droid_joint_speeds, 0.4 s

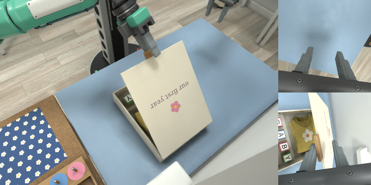R joints 81 58 -68 127 -116 76 152, 578 -210 1062, 62 22 -75, 77 2 64, 31. L joints 102 40 -95 114 99 -88 -6, 512 142 1002, 0 0 -100, -98 -18 0, 46. Torso joints 597. Camera 882 -466 1474, -43 30 -85, 56 83 1

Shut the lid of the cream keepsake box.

[-0.20, 0.17, -0.07, 0.25, -0.26, -0.22, 0.11, 0.72, -0.02, 0.00, -0.01, 0.00, -0.02, 0.01, 0.00, 0.58, 0.011]
